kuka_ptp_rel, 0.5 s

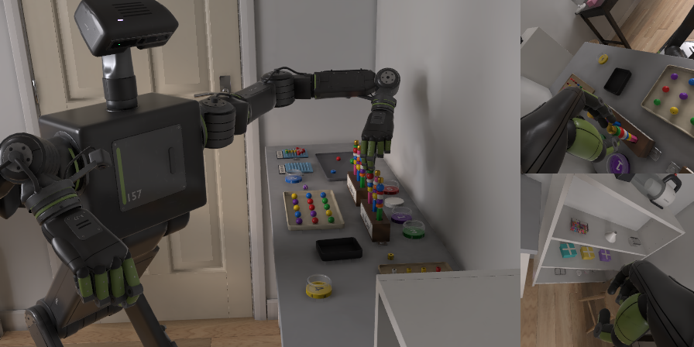R joints 80 80 -55 132 81 -82 43, 389 -284 239, 0 1 -100, 99 16 1, 13, tips 17 27 106, 18 67 107, 7 44 74, -10 40 66, -21 39 60. L joints 80 108 -80 71 129 -101 -102, 206 616 161, 0 0 -100, -35 94 0, 19, tips 16 -30 124, 24 -64 126, 6 -64 125, -10 -41 62, -22 -40 57. Torso joints 372. Base. Camera 1013 -620 660, -66 67 -34, 72 69 -4

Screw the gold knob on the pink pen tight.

R: GRIP(13.1)
L: PTP_REL {A1 -0.25, A2 10.79, A3 -1.89, A4 12.59, A5 1.68, A6 20.56, A7 24.79}
L: GRIP(19.6)
L: SET_ring({ring_x 0.1, ring_y 0.4, ring_z 3.6})
L: SET_little({little_x 0.4, little_y 0.5, little_z 1.4})
